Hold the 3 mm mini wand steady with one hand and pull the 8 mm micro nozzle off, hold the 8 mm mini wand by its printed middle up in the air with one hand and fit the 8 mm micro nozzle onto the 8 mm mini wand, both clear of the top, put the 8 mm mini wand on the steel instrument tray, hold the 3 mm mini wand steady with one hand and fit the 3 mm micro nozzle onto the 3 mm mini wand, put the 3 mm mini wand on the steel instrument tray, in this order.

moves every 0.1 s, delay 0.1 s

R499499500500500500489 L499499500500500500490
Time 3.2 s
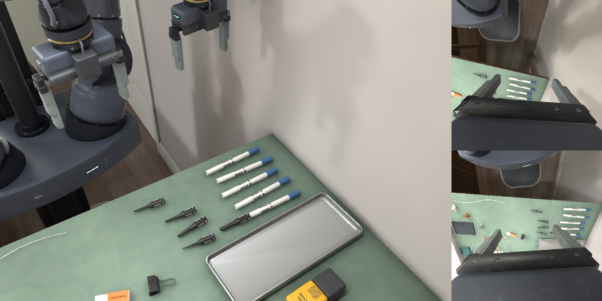C544 R443612389500600500577500564110e365559395 L486626452500600500577500564110e429561505

R503502500500498499500 L500501497500502500500
R510506499500494498477 L503503492500506500480
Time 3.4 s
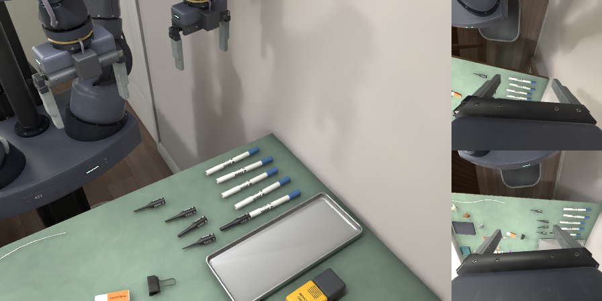C544 R443612389500600500577500564110e366559395 L486626451500600500577500564110e429561505

R519512498499490496500 L506506485499511500500
R527516496499486494485 L510509478499515500471
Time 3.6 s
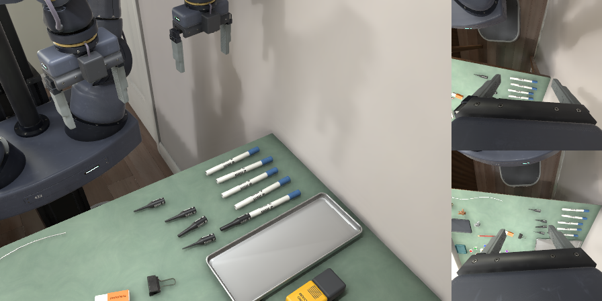C544 R446613388501600500573499568087e367559395 L487627449500600500581500559102e430561504

R531518496499483493500 L511511475499517500500
R533519495499482493489 L512512473498519500490
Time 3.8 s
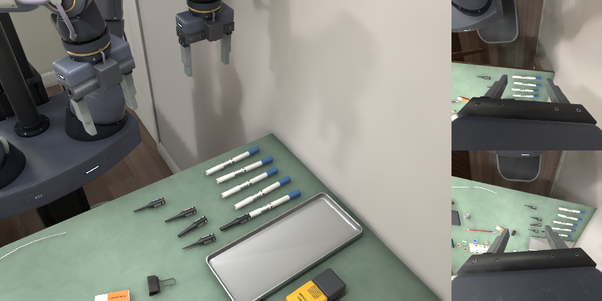C544 R452617388506600500565496576076e370560394 L490629444499600499587501550080e434561501

R534519496498483493500 L511511473498519500500
R534519497498483493489 L511511473498519500490
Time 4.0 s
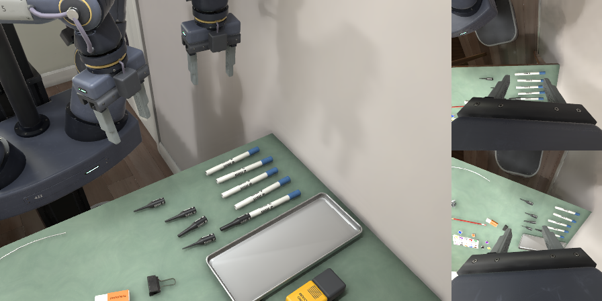C544 R460621386511599500555494584065e374562393 L492632439499600498593502537071e439560498

R533520497499482492500 L512511473499519500500
R532520497499482492489 L512511474499518500491
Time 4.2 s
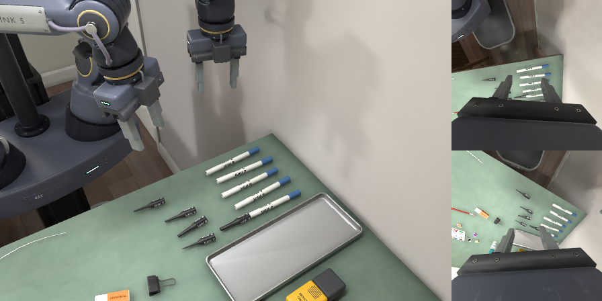C544 R467626386515599500543493590054e379564392 L495634433498600497597502524061e444560493

R532521496499483493500 L511512474498518499500
R531522497499483493488 L511512475498518499490
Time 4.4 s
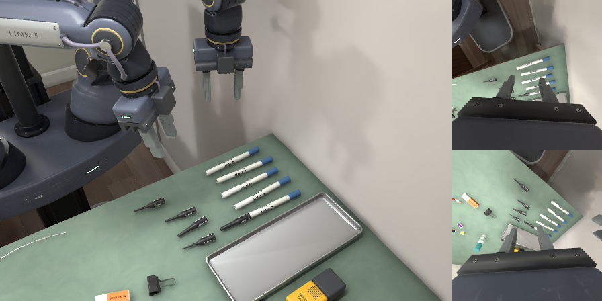C544 R474630385520598502531492595042e383567390 L498637427498600497599503511052e449561489

R530524497499482492500 L512512474498519500500
R529524497498482492500 L512513474499519500491
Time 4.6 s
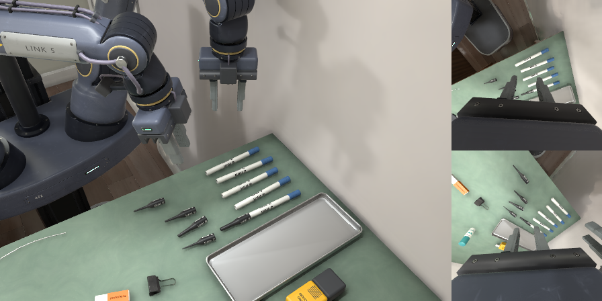C544 R481635385524597504518491598030e388570388 L501639422498600496600502497041e453562485

R528525498498483493500 L512514475499518500500
R527527498499483493500 L512515476498519500496
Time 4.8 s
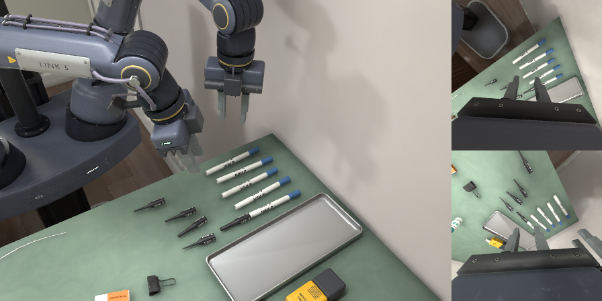C544 R487640384529596506505492600030e392573386 L503642417497600496599503484032e458563480

R524529498499482493500 L512516476498519500500
R522530498499482492500 L511516477498518500500
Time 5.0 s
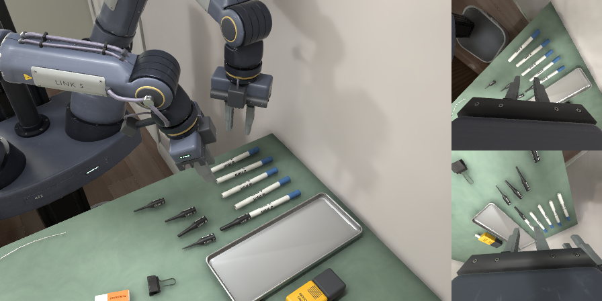C544 R493646384532594510492492599030e396577383 L506646412496600495595503470028e462565476

R520531499499483492500 L511517478498518499500
R520532499499483493500 L511519479498519499500
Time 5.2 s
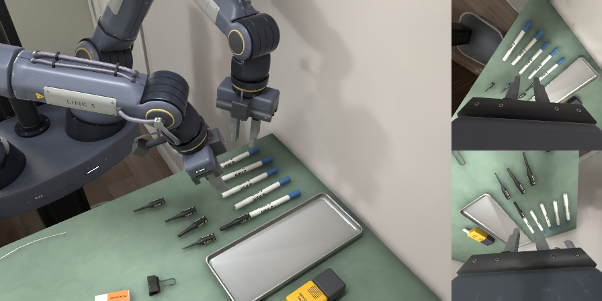C544 R497651383534593513482493598030e399582380 L508649408495600495592503461028e466567472

R519531499499483493500 L511521480499519500500
R517530499499484493500 L512521481499518500500
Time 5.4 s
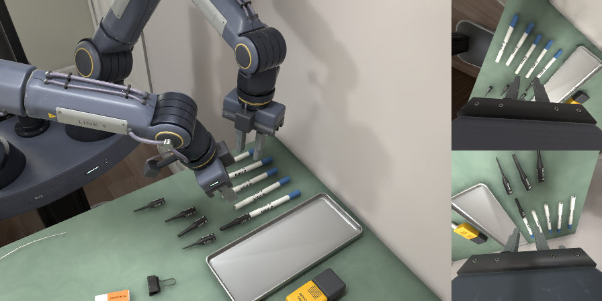C544 R502660383537591518466496594030e403587377 L512654402494600494584502445028e470570468

R513524499499487494500 L511522483498518500500
R509517500499490496500 L511523484498519500500
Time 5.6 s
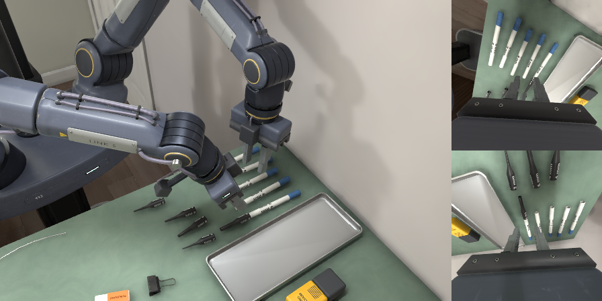C544 R505665383539590521458497591030e406592374 L514657399493600495578502438028e475574464

R505508500499495497500 L511522485498518500500
R501503500500498499500 L510521485499517500500
